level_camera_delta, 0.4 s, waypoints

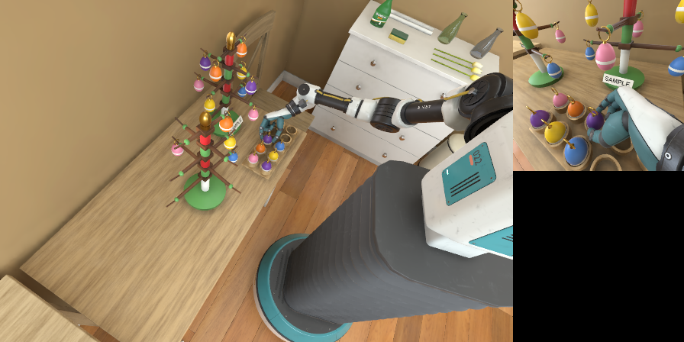R 188 861 699, -17 74 -65, -97 0 26, 20, tips 15 21 124, 15 69 125, 7 43 72, -10 40 63, -21 39 57. Base. Camera 904, 14 84 52, 99 -16 0

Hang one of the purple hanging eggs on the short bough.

R501473497499499500485t500506499i500493499m500500498r500500498l500501498 B500500499
